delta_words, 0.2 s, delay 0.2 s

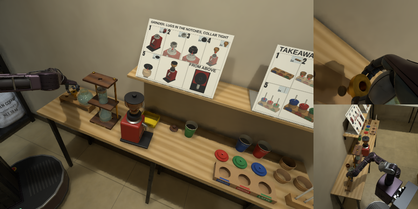R -529 741 964, 11 99 -8, 58 0 81, 42, tips 13 11 105, 20 65 105, 5 65 106, -8 33 51, -18 33 47. Base. Camera 867, 6 64 77, 100 -10 0

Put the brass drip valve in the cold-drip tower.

R right 43 up 90 near 12 ccw 3 close 15t500519497i500493499m500489497r500501498l500501497 B500500500
